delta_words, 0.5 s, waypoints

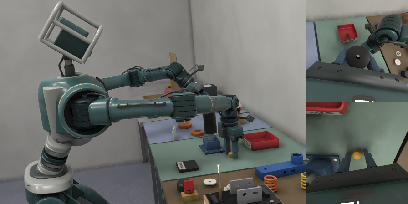R 257 524 1292, 0 100 1, 36 1 -93, 40. L 207 340 1390, 67 70 -25, -35 0 -94, 52. Base. Camera 539, -2 21 98, 99 11 0

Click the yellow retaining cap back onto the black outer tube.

R left 1 L left 2 down 12 tipleft 1 close 10 B500500500
